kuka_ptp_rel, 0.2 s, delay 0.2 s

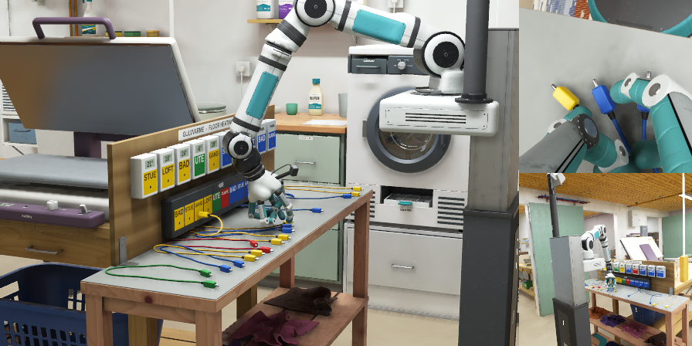R joints -26 64 93 -14 55 -10, 448 137 34, -36 -39 -85, 57 62 -53, 39, tips 0 28 100, 19 -6 147, 16 22 108, -16 22 108, -20 -6 147. Torso joints 831. Base. Camera -346 2206 562, 38 -91 -18, -92 -38 0

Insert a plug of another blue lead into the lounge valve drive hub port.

PTP_REL {A1 0.15, A2 1.15, A3 -0.85, A4 0.07, A5 -0.25, A6 0.07}
GRIP(38.6)
